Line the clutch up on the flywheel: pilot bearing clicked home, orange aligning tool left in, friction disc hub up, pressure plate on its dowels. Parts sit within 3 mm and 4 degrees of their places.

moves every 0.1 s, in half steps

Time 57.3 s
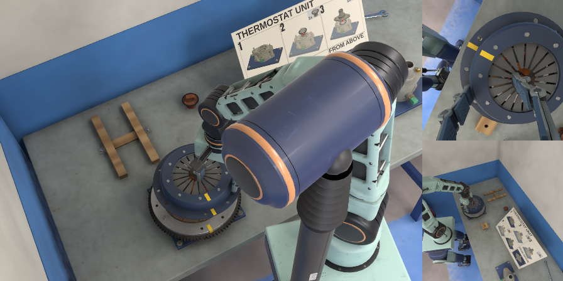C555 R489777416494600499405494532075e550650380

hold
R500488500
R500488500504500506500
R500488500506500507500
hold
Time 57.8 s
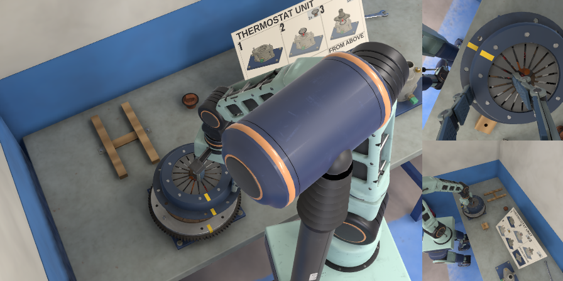C555 R489777416494600501405494532075e550650380

hold
hold
R500488500503500508500
hold
hold
R503488499504500506500
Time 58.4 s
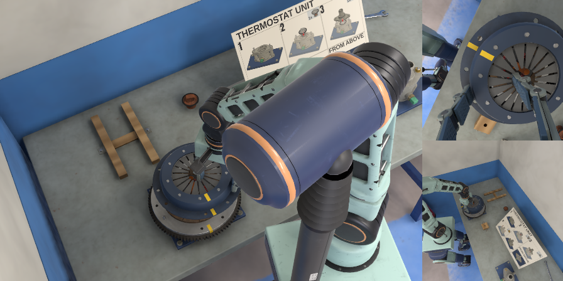C555 R489777416493600501405493531075e550650380

hold
R501488498
R498490499
R496490498
R494490498
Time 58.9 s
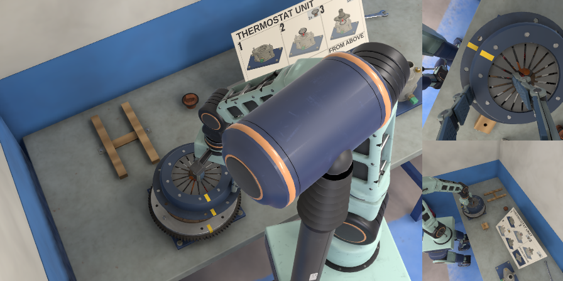C555 R489778416494600502405493531075e550650380

R494492498
R494496498
R496502498
R501512498
R503520499
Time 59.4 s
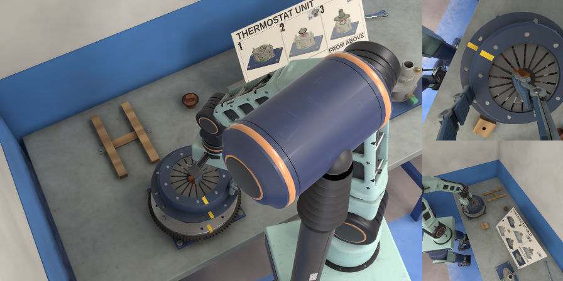C555 R487781416493600502405493531075e547651381

R503522499
R500520500
R500520500
R500514500
R502510501
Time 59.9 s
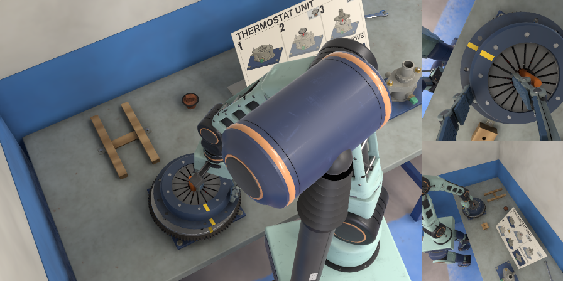C555 R488790416494600502405493531075e540652385

R503502499
R501496498
hold
R500490500
hold
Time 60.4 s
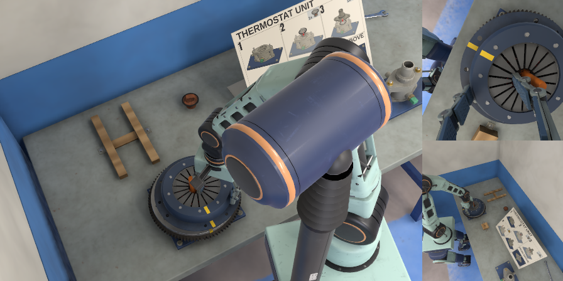C555 R488792416494600502405493531075e538653386

hold
hold
hold
hold
R498488499
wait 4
R501490498
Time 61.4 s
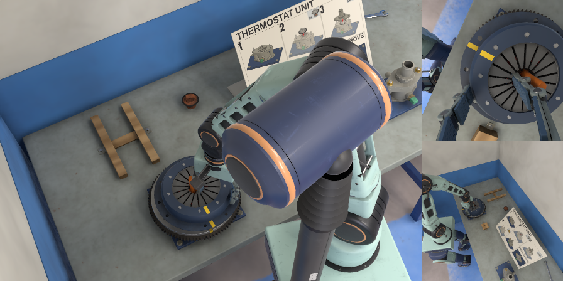C555 R487793416494600502405493531075e537653386

R501492498
R501494498
R500494500
R500496500
R500496500
